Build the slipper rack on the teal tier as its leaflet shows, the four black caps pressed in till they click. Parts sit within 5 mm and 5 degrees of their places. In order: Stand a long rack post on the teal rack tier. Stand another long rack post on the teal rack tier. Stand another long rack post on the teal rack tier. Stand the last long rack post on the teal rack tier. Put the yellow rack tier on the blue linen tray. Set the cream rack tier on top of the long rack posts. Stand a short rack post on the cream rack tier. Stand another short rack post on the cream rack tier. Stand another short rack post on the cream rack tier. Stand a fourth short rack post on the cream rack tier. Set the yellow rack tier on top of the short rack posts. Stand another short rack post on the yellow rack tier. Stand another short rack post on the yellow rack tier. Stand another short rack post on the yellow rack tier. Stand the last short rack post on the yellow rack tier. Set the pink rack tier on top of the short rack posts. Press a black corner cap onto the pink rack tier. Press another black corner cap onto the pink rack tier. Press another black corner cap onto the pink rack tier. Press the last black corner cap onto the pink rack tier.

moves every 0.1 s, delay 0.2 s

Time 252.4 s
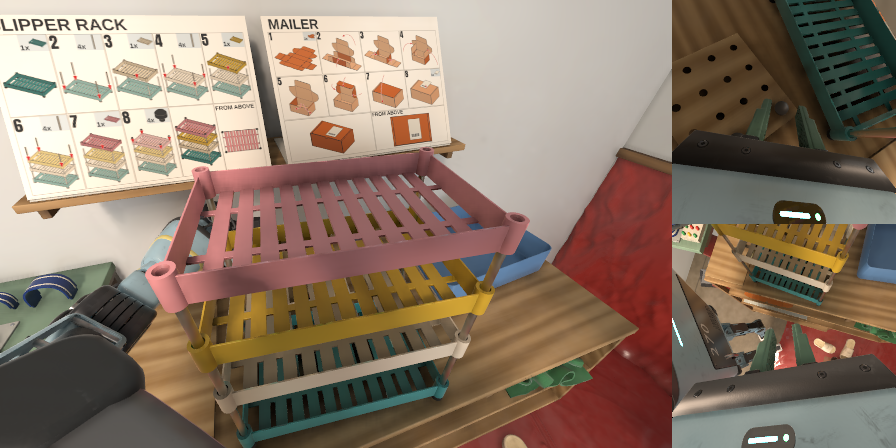C536 R556546260458582540568499573024e632553216 L461637378566572477468500405035e414594314 E527536

hold
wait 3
L503505498
L507511497
L509517496
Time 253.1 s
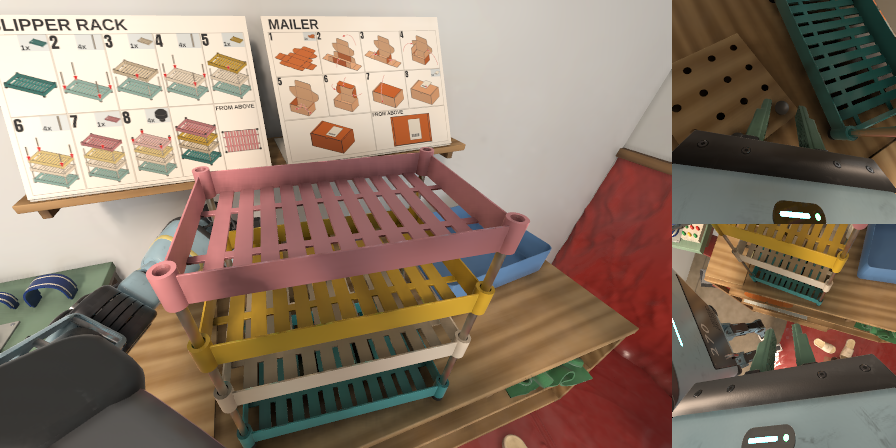C536 R556546260458582540568499573024e632554216 L461637378566572478467500405035e414594314 E527536

L509519497
L509518497
L507514498
L503508499
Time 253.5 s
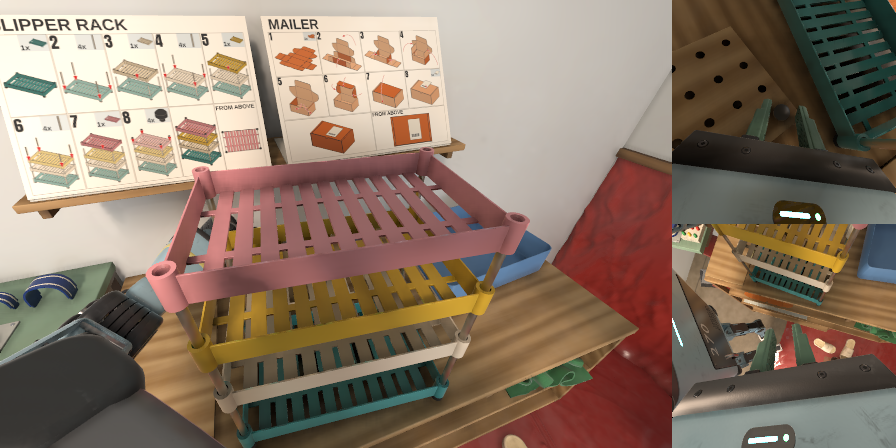C536 R556546260458582540568499573024e632554216 L465644376566572477467500405035e416596313 E527536

L501503499
hold
L500500500500499500465
hold
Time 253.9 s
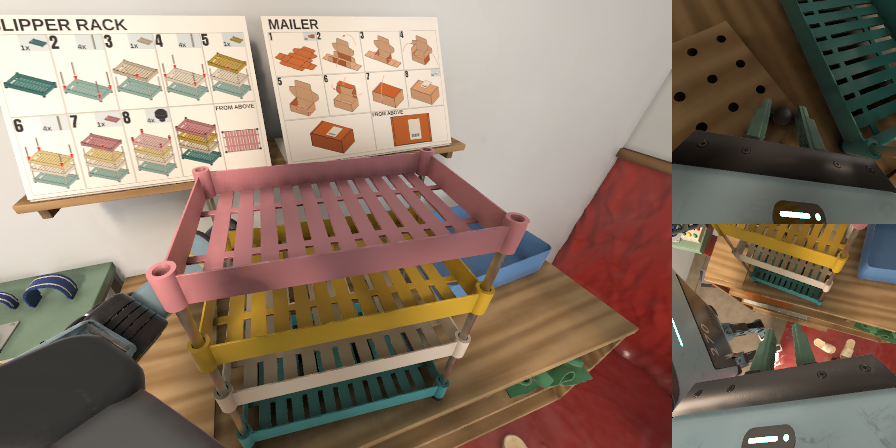C536 R556546260458582540568499573024e632553216 L466647376566572477467500405035e418598313 E527536

hold
hold
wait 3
Le497495503
Le492490504
